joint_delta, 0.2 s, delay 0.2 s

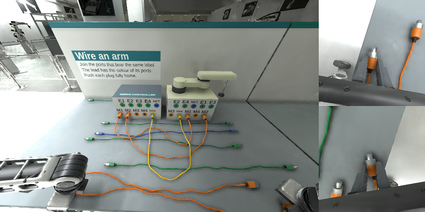R joints 24 101 -70 137 36 -61 121, 238 -427 21, 18 -31 -93, -86 -51 0, 20. L joints 57 70 -97 138 48 -101 170, 231 330 21, -5 46 -89, 100 10 0, 19. Torso joints 460. Base. Head 3 36. Camera 127 4 499, 81 4 -59, 5 -100 0

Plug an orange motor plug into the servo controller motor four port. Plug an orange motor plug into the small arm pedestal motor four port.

R549496603489638452350480 L577494558499558461357481
